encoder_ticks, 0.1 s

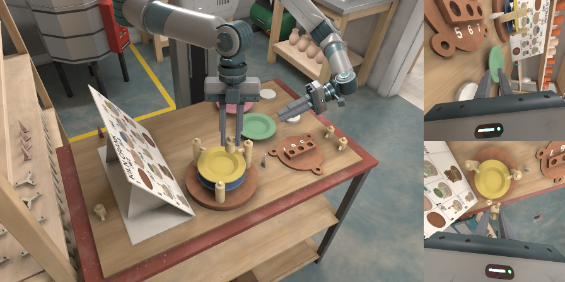R joints 100 29 -99 59 -92 83 -122, 827 -310 1069, 22 -11 -97, 47 88 0, 26. L joints 52 27 -56 69 119 -72 7, 641 23 886, -20 -89 -41, -9 -40 91, 21. Torso joints 734. Base. Camera 1323 -612 1640, -64 32 -70, 45 89 -1
3187,2377,921,2719,996,2992,664,26,2634,2356,1406,2837,3398,1231,2132,21,734,0,0,2048

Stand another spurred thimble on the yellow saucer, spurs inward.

3140,2387,928,2654,990,2925,494,0,2634,2356,1406,2837,3398,1231,2132,21,734,0,0,2048
